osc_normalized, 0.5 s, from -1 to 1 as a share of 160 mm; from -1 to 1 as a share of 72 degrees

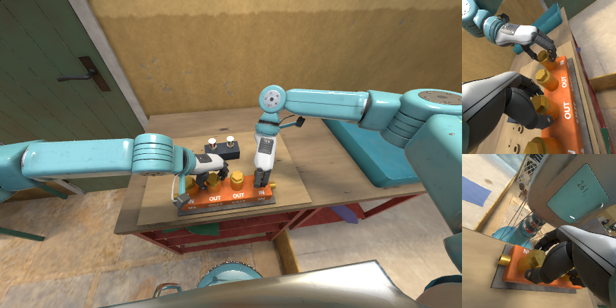R 399 -138 116, 1 1 -100, -92 40 0, 46, tips 15 16 124, 24 77 125, 7 78 125. L 397 14 115, 1 1 -100, -53 85 0, 45, tips 15 -16 125, 24 -77 125, 7 -77 125. Base. Head -8 51. Camera 159 -10 536, 62 -8 -78, -13 -99 0

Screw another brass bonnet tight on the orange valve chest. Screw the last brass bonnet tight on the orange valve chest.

[0.002, -0.003, -0.002, 0.002, 0.005, 0.280, 0.49, 0.004, 0.065, -0.011, -0.003, -0.030, -0.003, 0.000, -0.029, -0.009, 0.005, -0.001, 0.004, -0.003, -0.002, 0.339, 0.50, 0.004, -0.073, -0.015, -0.003, 0.032, -0.007, -0.003, 0.027, -0.009, 0.000, 0.000, 0.000, 0.000, 0.000]
